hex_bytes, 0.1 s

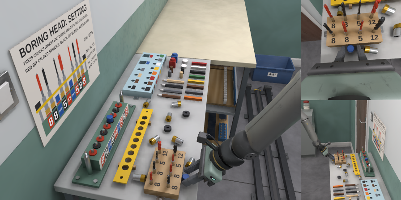R 105 676 524, -63 76 15, 22 0 97, 36. Base. Camera 1515, -1 59 81, 100 2 0

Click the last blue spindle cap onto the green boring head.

800800800800800800FEE800800800
